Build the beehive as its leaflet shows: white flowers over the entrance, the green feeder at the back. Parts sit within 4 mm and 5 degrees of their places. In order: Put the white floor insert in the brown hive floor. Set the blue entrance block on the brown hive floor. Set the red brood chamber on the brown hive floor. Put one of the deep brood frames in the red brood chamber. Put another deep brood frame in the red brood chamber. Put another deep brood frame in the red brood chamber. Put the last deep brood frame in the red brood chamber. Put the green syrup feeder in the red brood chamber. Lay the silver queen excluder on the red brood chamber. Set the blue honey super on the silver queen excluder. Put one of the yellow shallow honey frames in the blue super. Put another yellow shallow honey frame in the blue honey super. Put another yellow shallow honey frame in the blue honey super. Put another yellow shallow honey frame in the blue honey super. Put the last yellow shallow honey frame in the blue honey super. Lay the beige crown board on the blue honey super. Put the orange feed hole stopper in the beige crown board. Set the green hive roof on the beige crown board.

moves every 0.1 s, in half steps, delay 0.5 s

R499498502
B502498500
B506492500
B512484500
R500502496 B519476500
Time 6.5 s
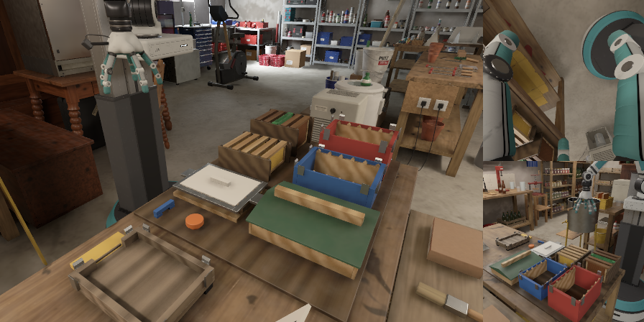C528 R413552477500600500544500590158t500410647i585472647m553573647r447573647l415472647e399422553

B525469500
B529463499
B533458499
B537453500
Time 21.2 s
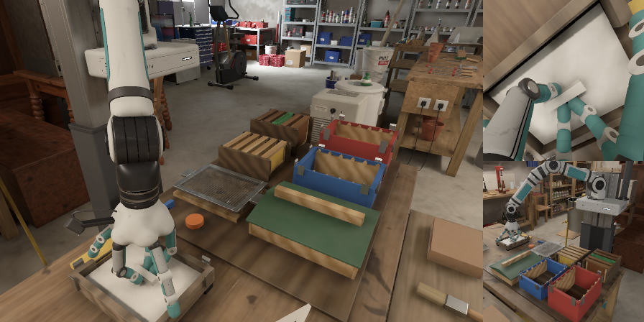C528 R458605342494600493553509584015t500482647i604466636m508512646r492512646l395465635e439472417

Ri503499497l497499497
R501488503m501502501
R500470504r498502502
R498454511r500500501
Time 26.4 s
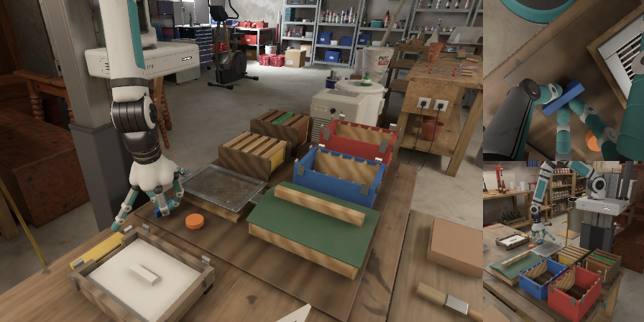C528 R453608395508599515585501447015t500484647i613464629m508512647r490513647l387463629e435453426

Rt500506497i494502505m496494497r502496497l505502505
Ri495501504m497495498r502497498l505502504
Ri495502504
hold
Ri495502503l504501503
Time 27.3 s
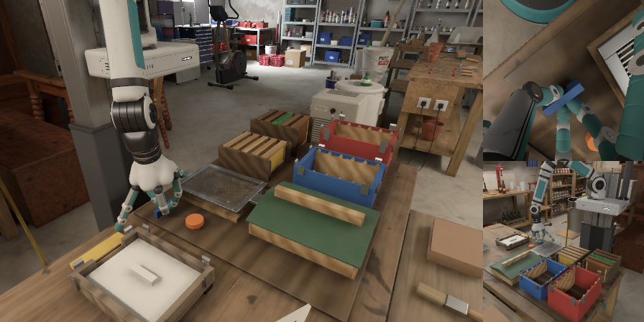C528 R453608395508599515585501447010t500486647i606466635m507510647r492511646l394466635e435453426

R490432482
R482442455
R471462431
R465482418i499500501m498494497r501497499
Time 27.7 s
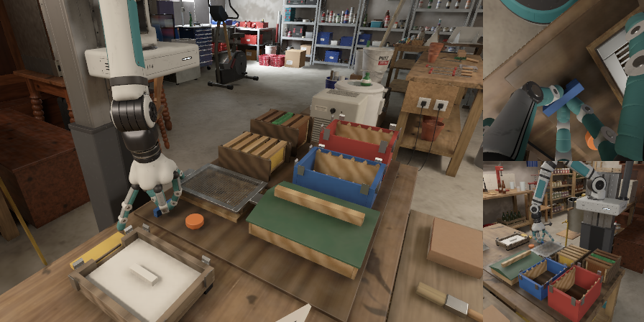C528 R453607395509599515585501447010t500486647i601467638m507510648r492511646l399467638e435452426

R463494414
R463498414
R463498414
R465500421500500500500
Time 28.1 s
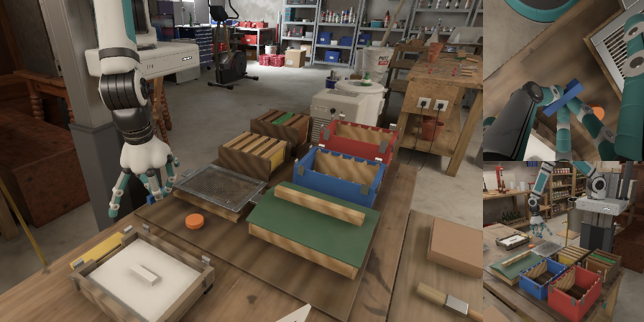C528 R451595390509599514585500447010t500486647i601467639m507510648r492511646l400468639e431445431

R470504433
R480512454
R490516475
R495510492
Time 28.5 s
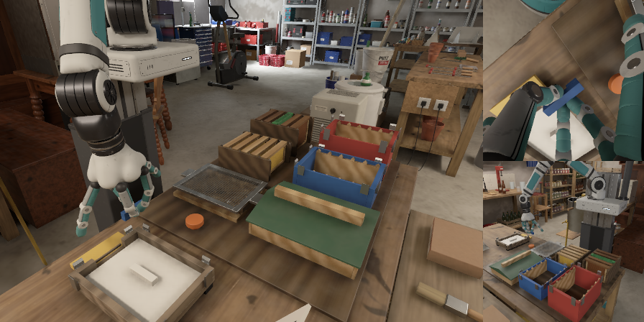C528 R442592368509598515585501447010t500486647i600467640m507510648r492511647l400468639e425454423

hold
hold
hold
R497510501502504497500
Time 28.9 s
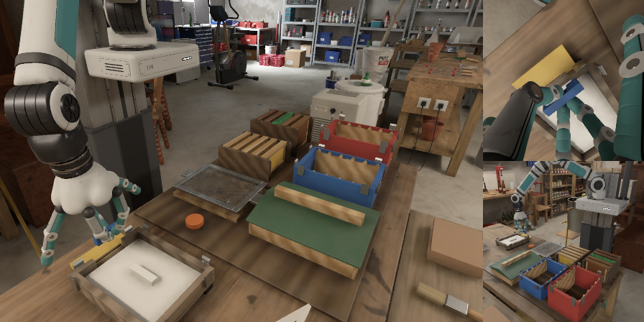C528 R437594355509598516585501447010t500486647i600467640m507510648r492511647l400468639e423461418

R496522500503506495500
R496524500502504497500
R499518502
R499514502
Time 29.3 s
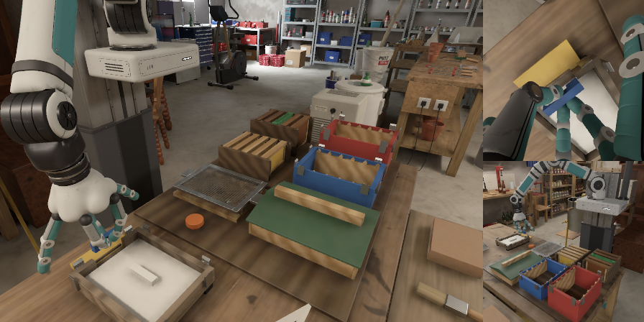C528 R437596354509598515585501447010t500486647i600467640m507510648r492511647l400468639e422463417

R499516502i501500499r500496498
R499516502
R501514503
Ri499500500
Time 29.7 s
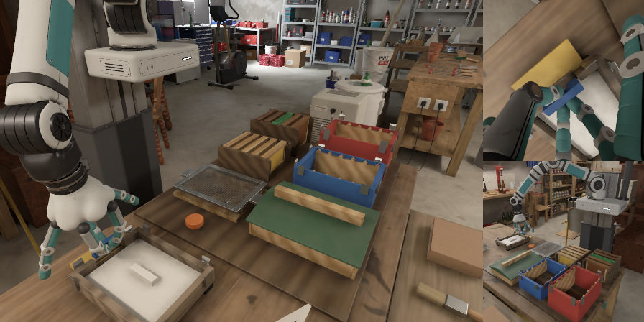C528 R436600354511598517583500444010t500486647i600467640m507510648r492511647l400468639e421466415

hold
hold
R499500502t500504498m499495498r501498499
Rt500501499i501500500m500498499r500499499
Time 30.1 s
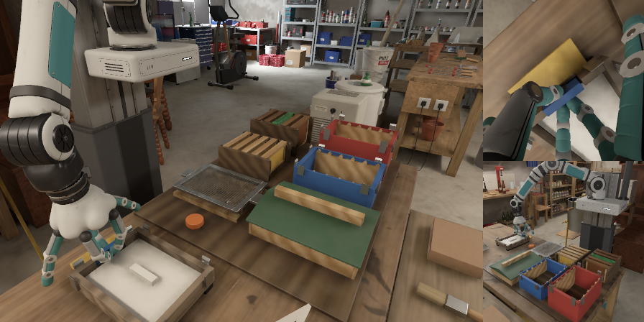C528 R436604354511598517583500444010t500486647i600467639m507510647r492510647l400468639e421469414

Rt500499500m500501500r499500500
Rm500501500r499501500
Rt500499500m501501500
Rt500499500m501501500r499502500
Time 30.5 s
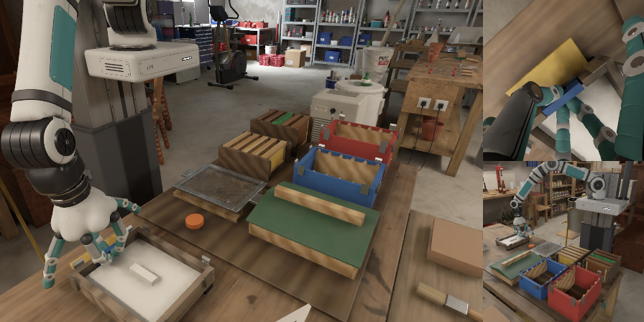C528 R436605354511598517583500444010t500486647i599467639m507510647r492510646l400468639e422470414

Rt500497500m502503500r497503501
Rt500494499i504499497m505507499r494507500l496499497
Rt500494499i508497494m505507499r493510500l492497494
Ri510497492r493510501l491497493
Rt500499500i509497493r494508501l491497493
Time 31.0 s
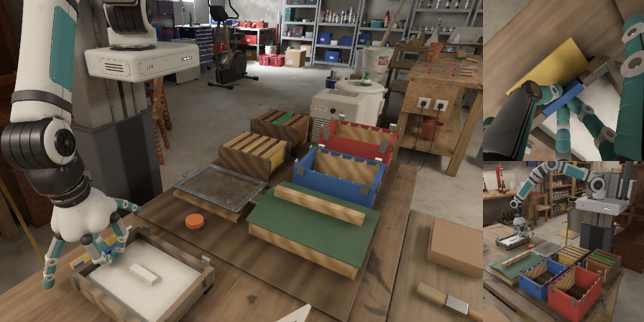C528 R436605354511598517583500444012t500484647i600467639m507511648r492511646l400468639e422470414

Rm501501500r496506502
R500496504i503499497
R500480504i501500499l498499498
R499462502i501500499r499502502
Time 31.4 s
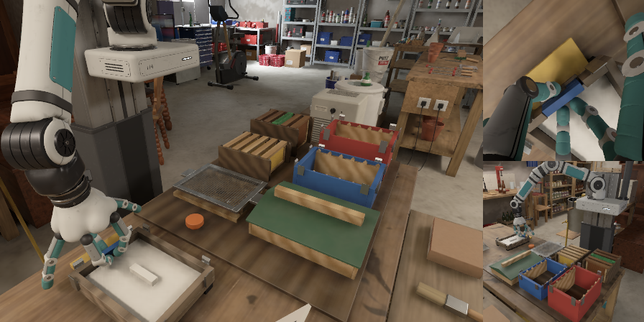C528 R436605354511598517583500444023t500479647i603466637m511515647r488515645l397467637e422470414

R501448503r502497500
R506440506i504499496r504495500
R521434516i503499497
R533438526t500497500m502502500r501499499
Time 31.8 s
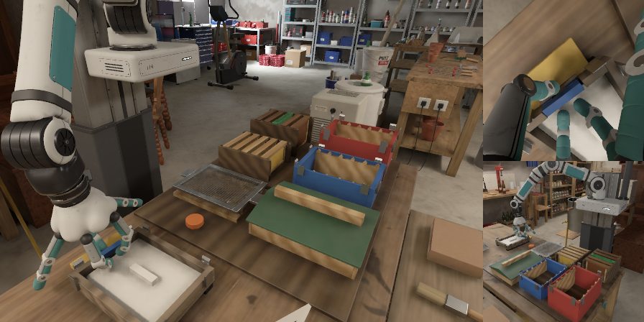C528 R436604354511598517583500444031t500478647i612463630m513518646r484521646l388464630e421470414

R535458527502502501500t500494500i503499497m504505500r498503499
R530480524502506501500t500491500m506507500r495507500
R526492522500512500500t500489500m507509500r493509500
R528494523499518502500t500489500m507510500r493510500
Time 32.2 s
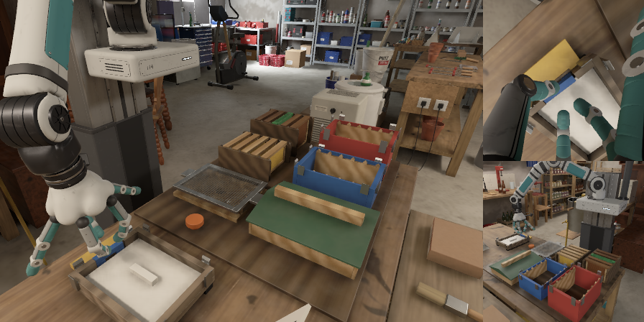C528 R437595354511598516583500444031t500478647i611464631m513518646r485521647l387463629e422462417

R543492533501520503500t500488500m507510500r493510500
R562492545501520503500t500489500m507510500r493510500
R577490554499522502500t500488500m507510500r493510500
R584488561498524503500t500489500m507510500r493510500
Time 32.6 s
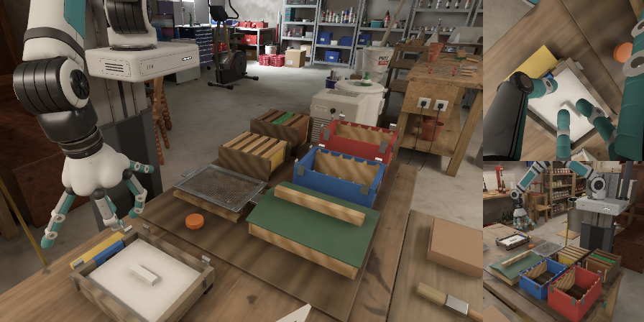C528 R445585360511598516581500442041t500471647i612464630m517523646r483523646l387463629e425453423

R586488562498524503500t500489500m507510500r493510500
R586488565501524503500t500489500m507510500r493510500
R586490565501524503500t500488500m507510500r493510500
R586490562499524502500t500488500m507510500r493510500
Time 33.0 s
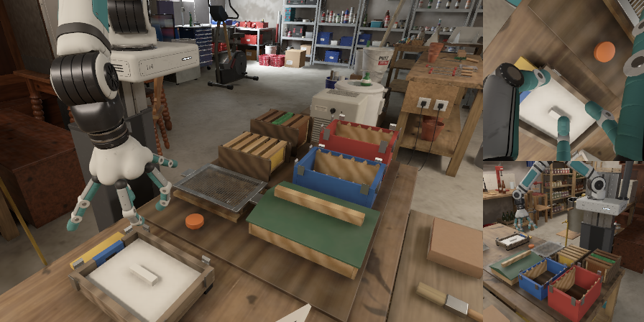C528 R454584366511598515573502431065t500459647i612464630m524533646r476533647l387463629e430450426

R586488562499524502500t500488500m507510500r492510500
R587488561501524503500t500489500m507510500r492510500
R588490564501524503500t500489500m507510500r493510500
R589490562499526502500t500489500m507510500r493509500
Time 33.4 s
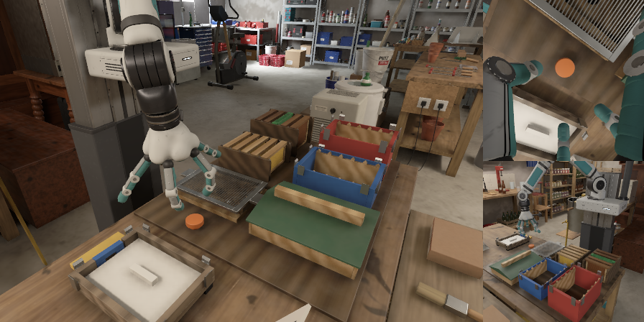C528 R473582379511599512559503419093t500445647i612464630m532544646r468544647l387463629e439444434

R586488562499526502500t500489500m507509500r493509500
R586488562501524503500t500489500m507509500r493509500
R587490561501524503500t500491500m506508500r494508500
R587490561501524503500t500494500
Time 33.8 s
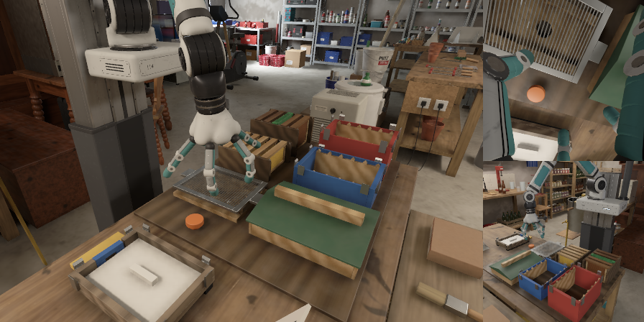C528 R492580393510599509542504410122t500430647i612464630m540556647r459556647l387463629e448441443

R585490560499524502500
R584490561499524502500
R586488562501524503500
R587488561501524503500
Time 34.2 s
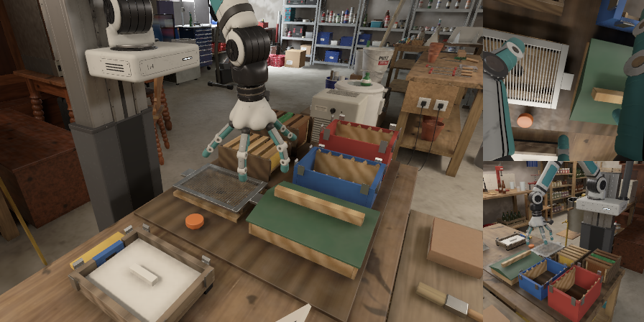C528 R511578407509599506524504403151t500416647i612464630m549568647r451568647l387463629e457440451

R582490558499524502500
R573492552499522502500
R555492540500516500500
R538494527500512500500
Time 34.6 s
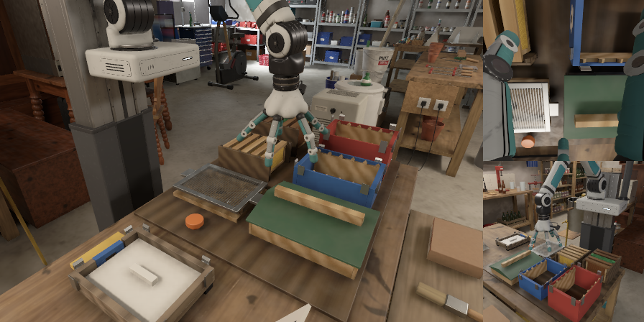C528 R533576422507600504503504400158t500410647i612464630m553573647r447573647l387463629e469443461

R529494521500510500500
R531496522500510500500
R546496532502512501500
R563496543501516503500
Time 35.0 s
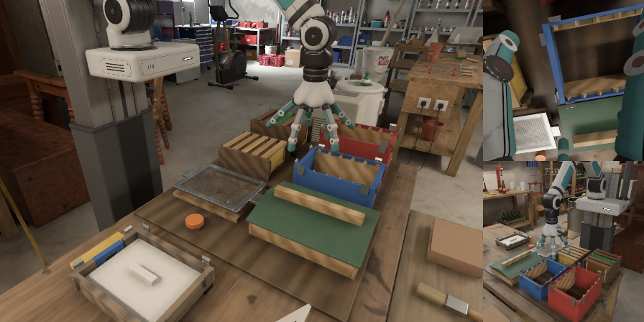C528 R549575434505600502487503401158t500410647i612464630m553573647r447573647l387463629e475446466

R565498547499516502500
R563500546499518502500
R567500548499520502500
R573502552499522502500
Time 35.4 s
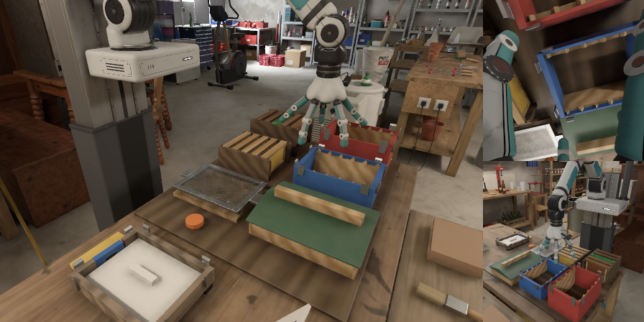C528 R557574440504600501479502402158t500410647i612464630m553573647r447573647l387463629e479449469

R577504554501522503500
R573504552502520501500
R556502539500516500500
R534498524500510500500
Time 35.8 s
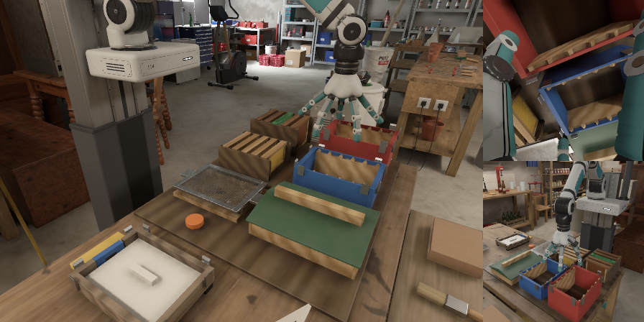C528 R573574451502600501464501407158t500410647i612464630m553573647r447573647l387463629e488461475

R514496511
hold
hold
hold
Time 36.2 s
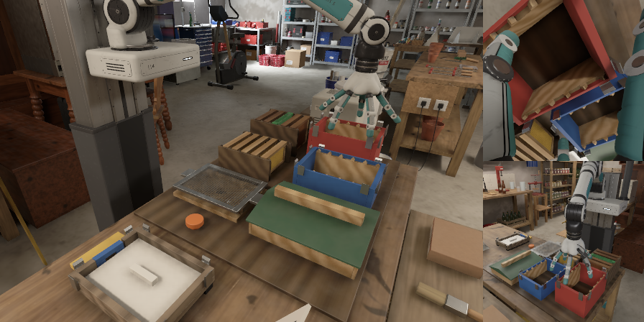C528 R588575462500600500451500413158t500410647i612464630m553573647r447573647l387463629e495473480

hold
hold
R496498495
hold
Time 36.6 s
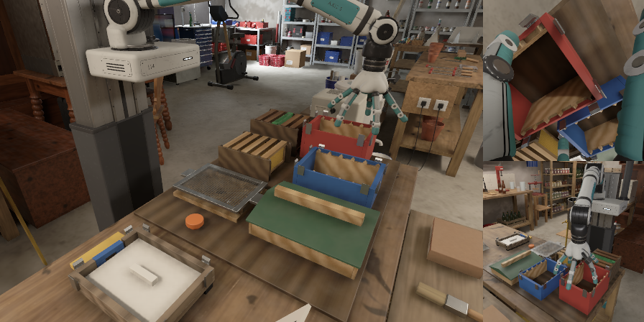C528 R593575465499600500447500415158t500410647i612464630m553573647r447572647l387463629e498480481

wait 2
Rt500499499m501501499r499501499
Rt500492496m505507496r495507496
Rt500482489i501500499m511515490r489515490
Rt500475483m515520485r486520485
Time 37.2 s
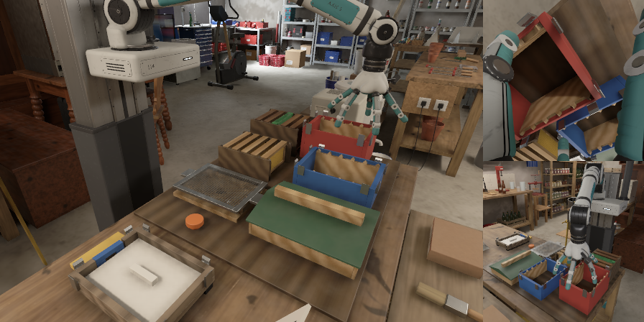C528 R593575465500600500447500415158t500410647i612464630m553573647r447572647l387463629e498480481

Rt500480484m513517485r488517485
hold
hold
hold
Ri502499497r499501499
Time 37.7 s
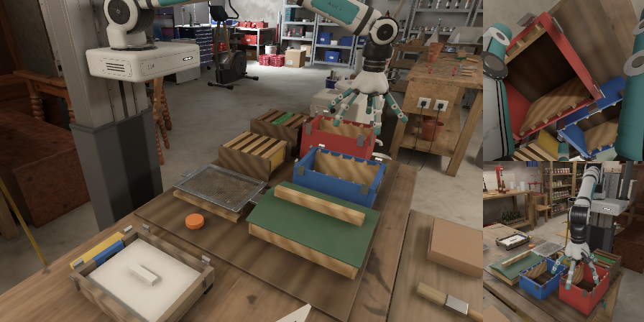C528 R593575465500600500447500415158t500399640i612464630m559582641r440582642l387463629e498480481

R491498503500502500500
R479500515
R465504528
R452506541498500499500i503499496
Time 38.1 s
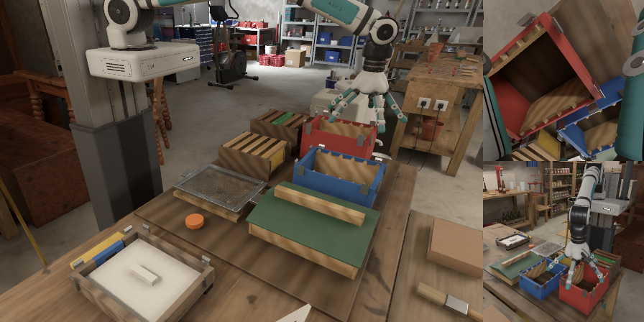C528 R593575465500600500447500415158t500383627i611464631m569595629r431595630l387463629e498480481

R450506541498502499500
R459504533
R474502519
R487500506
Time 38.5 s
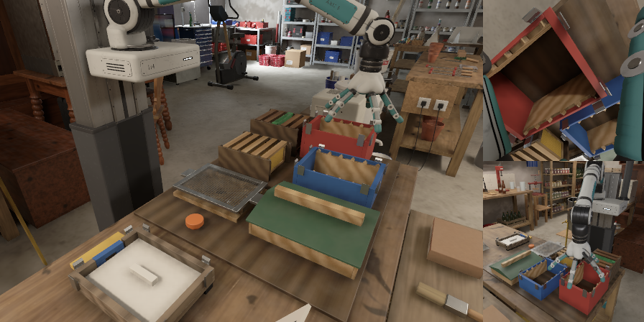C528 R589576468499600500447500415158t500383627i609465632m570596629r430596629l387463629e496474483

hold
hold
hold
R497510501
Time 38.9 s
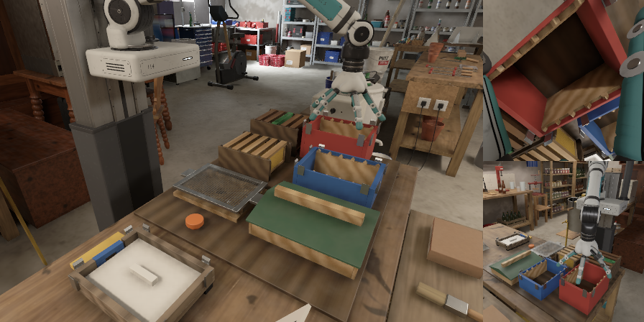C528 R582578475500600499446500416158t500383627i609465633m570596629r430596629l387463629e493465486

R497522501
R500530500
R500530500501498498500
R498526499
R497520498
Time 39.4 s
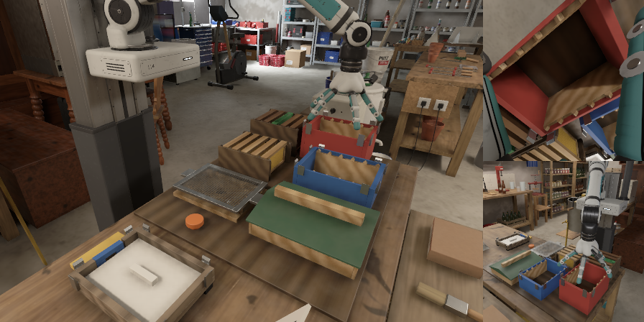C528 R581578475500600500446500416158t500383627i609465633m570596629r430596629l387463629e492464486

R498516499
R497514501
R496508500i504498495
R496504500502500501500i504498495
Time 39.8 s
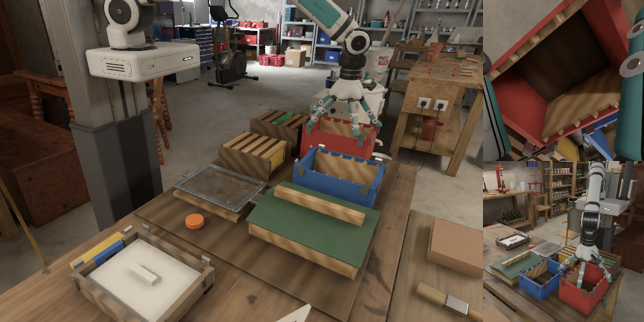C528 R581585475500600500447500415158t500383627i609465633m570596629r430596629l387463629e494469486

R496500500i503499494
Ri503499494
Ri501499498
Rt500504503m497497503r502497503
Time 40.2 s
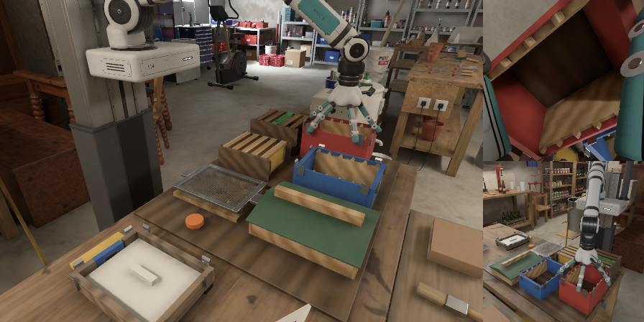C528 R581588475501600500447500415158t500383627i610464631m570596629r430596629l387463629e495470486

Rt500512511m492490510r508490510
Rt500521516i501500499m487482515r513482515
Rt500524516m486480515r514480515
Rt500517510m489485510r511485510
Ri502499498
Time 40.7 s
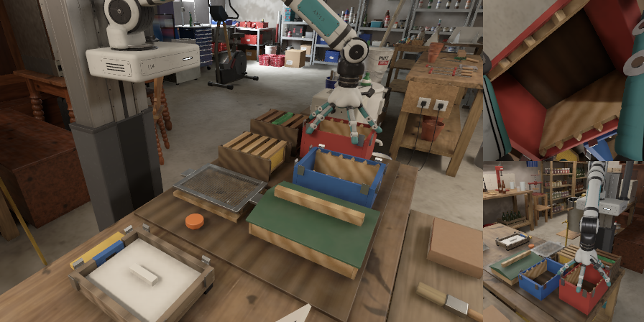C528 R581589475501600501447501416158t500383627i612464629m570596629r430596629l387463629e495471486

hold
Rt500506502m497495503r503495503
Rt500510504i500500499m495492504r505492504
Rt500521507i497501502m489484507r511484507l504501504
